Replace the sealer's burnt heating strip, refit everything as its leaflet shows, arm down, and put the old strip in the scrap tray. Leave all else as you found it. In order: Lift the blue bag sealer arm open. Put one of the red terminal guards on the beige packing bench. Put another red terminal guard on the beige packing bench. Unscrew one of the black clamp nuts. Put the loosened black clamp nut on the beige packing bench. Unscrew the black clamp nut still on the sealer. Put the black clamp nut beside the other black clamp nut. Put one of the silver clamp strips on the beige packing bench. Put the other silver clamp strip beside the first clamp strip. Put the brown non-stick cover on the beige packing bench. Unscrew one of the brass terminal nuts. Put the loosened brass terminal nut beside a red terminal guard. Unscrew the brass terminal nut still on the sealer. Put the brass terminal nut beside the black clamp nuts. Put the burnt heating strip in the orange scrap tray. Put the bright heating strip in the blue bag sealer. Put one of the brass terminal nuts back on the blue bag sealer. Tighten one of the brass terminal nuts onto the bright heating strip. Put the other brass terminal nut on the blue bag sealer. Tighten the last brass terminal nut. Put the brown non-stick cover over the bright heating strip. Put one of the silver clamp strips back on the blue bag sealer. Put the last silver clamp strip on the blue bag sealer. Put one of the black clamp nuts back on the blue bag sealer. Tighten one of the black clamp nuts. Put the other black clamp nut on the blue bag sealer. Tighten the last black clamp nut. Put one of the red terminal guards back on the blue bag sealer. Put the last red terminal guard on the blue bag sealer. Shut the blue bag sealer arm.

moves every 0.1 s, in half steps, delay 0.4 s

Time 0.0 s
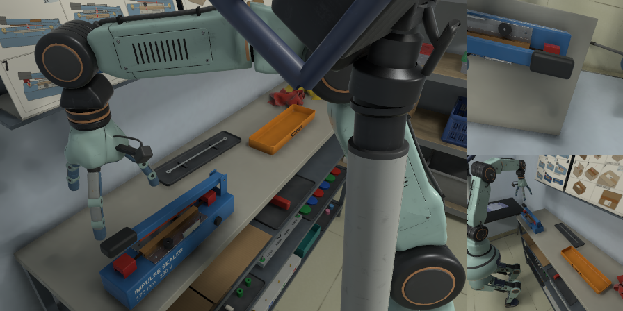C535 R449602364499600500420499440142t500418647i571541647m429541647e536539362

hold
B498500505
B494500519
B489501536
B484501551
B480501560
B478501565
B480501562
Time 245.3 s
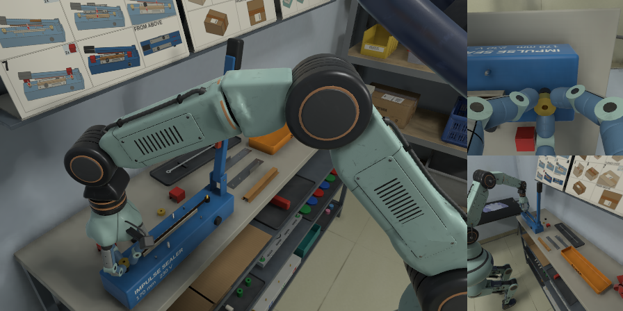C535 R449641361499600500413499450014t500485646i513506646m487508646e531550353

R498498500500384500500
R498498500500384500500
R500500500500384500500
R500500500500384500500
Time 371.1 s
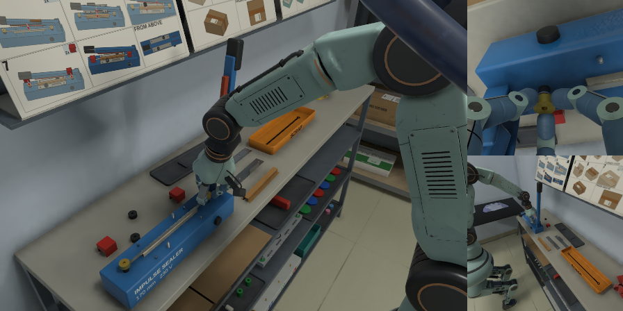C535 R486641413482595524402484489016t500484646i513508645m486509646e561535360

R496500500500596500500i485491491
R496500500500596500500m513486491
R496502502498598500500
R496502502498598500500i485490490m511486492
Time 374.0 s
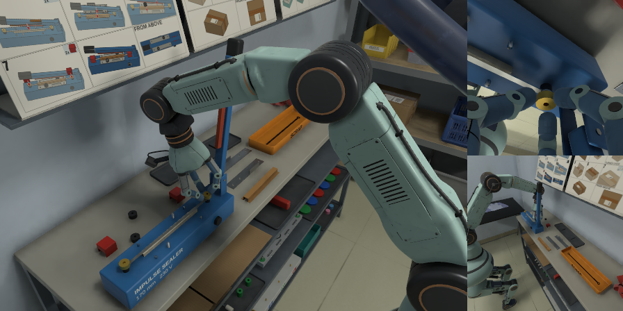C535 R484639413528596503540485590018t500482646i515509645m487510645e537552372

R507500495500406500500
R508500497500406500500i501500500m499500500
R508500497500406500500
R510500499500406500500
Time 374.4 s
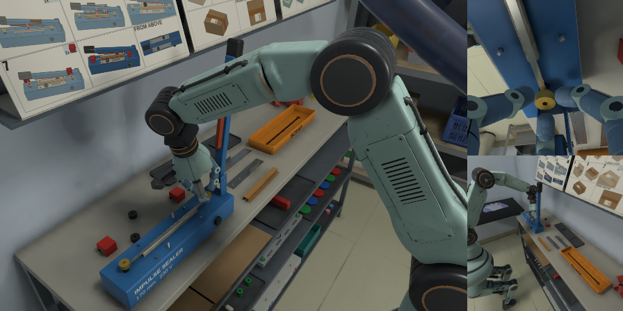C535 R485639412520596521471485594023t500480647i517510646m484510646e543545366

R510500501500406500500
R508500503500406500500
R503506506500408500500
R501514508500414500500
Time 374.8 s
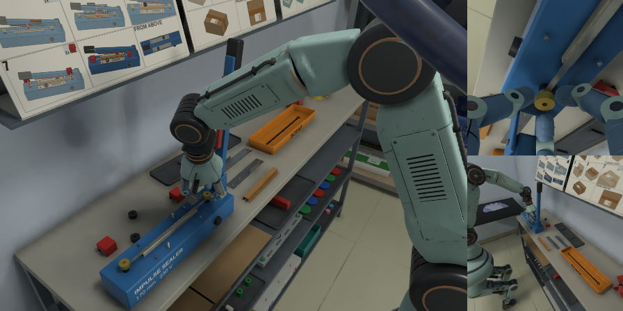C535 R486639411501595530416485552024t500480647i517510646m483510646e553538361

R499512506500444500500
hold
R500500500500496500500
hold
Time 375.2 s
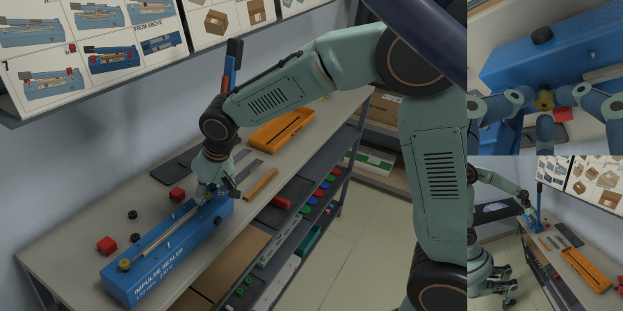C535 R487640412482595524402485486024t500480647i518510646m483510646e561535359

hold
Rt500505500i497498500m504498500
hold
Ri496498500m504498500
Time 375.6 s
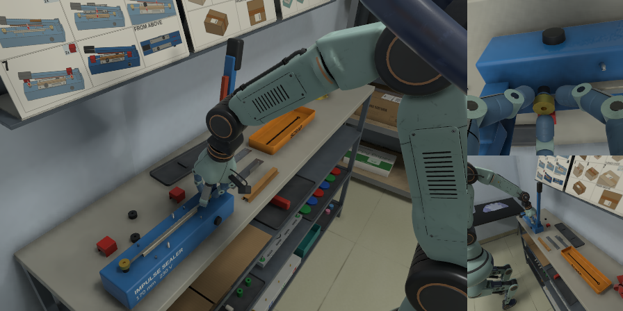C535 R487641413478595521406485469024t500480647i517510646m483510646e561535360

Rt500503498i498499499m503498498
Rt500508495i491495495m511494494
Rt500514492i485492490m518490489
R500500500500504500500t500516492i483491490m520488488
R498500498498536500500
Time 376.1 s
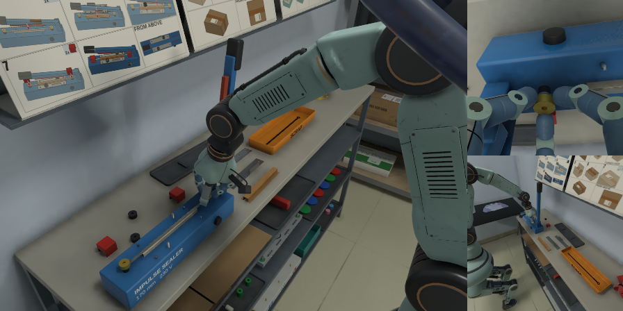C535 R487641413478595521406485469019t500483647i515508646m484509647e561535360

R496500496498572500500t500510496i490494495m514492493
R496500498500590500500t500510495i489495494m513491492
R494500497500594500500t500511495i487496493m514488491
R494502499500596500500t500513493i484496491m515487490
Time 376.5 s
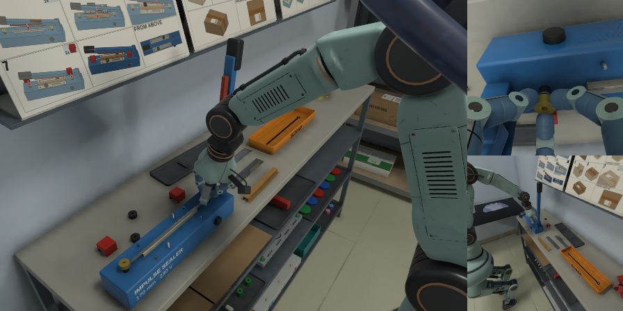C535 R487641413479595522405485474014t500485645i512507644m486508646e561535360

R494504501500596498500t500512494i485496492m511491493
R496504504500596498500m512491493
R496504504500594500500t500513493i484494491m513490492
R496504504498594500500
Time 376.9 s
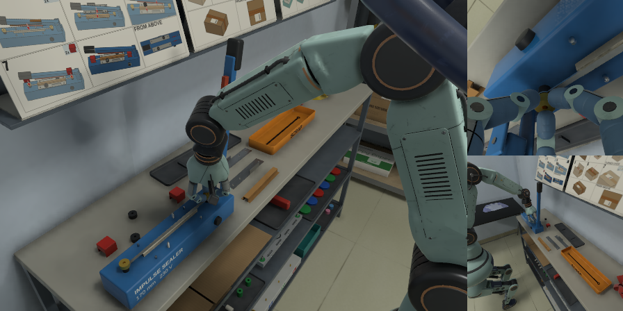C535 R486641412496595530409484538011t500486645i512505644m489507644e557537360

R497504506498596500500
R499504506500596500500
R499504506500596502500
R501504506498596502500
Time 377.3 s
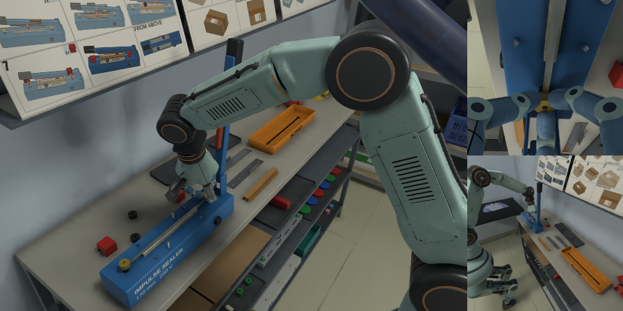C535 R486641412516595525456484589010t500487645i512505644m489507644e547542363

R501504506498596502500
R503504506498594500500
R504504504498590500500
R504504502500558502500i483495490m512489492
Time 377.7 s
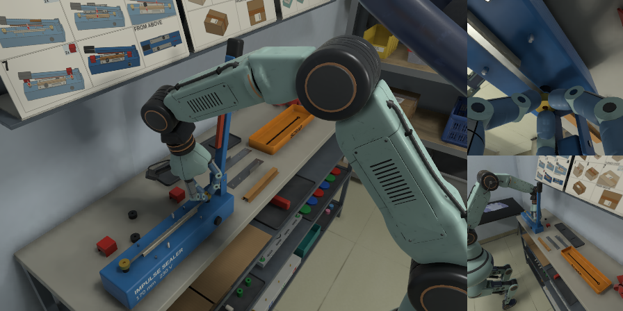C535 R485641413528596508526484595010t500487645i512505644m489508644e539549369

R504504500500522502500
hold
hold
Rt500507497i490497495m507493496
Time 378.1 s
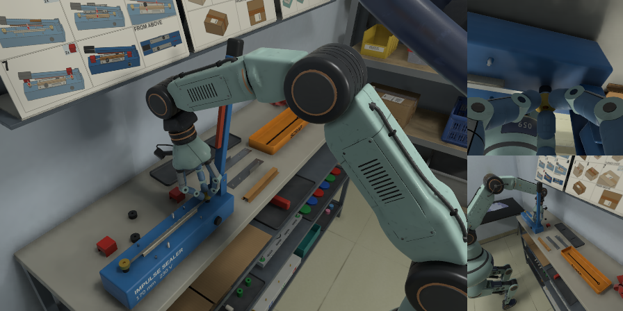C535 R485641414527596489580485559010t500487645i512505644m489507644e537554375

Rt500501500i499500500m501499500
Rt500498500i502501500m498501500
Rt500496500i503502500m496502500
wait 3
R500500500m498501501
